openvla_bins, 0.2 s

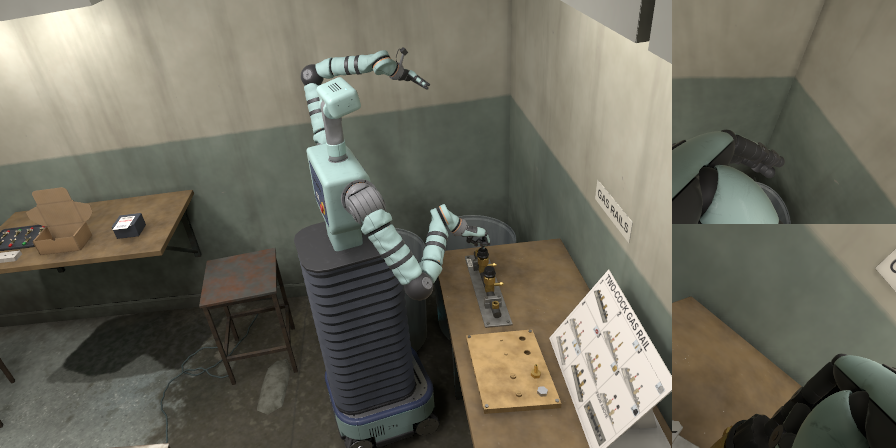R 525 85 1912, 38 77 51, 91 -20 -37, 0, tips 18 37 68, 14 41 105, 5 37 63. L 346 -535 2051, 83 54 -10, -25 21 -94, 81, tips 13 10 103, 18 -89 104, 3 -89 105. Base. Camera 1287, -16 -83 -53

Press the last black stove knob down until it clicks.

127 116 120 128 128 128 0 128 128 128 128 128 128 128 128 128 130 128 128 128 128 128 255 128 128 128 128 128 128 128 128 128 128 128 128
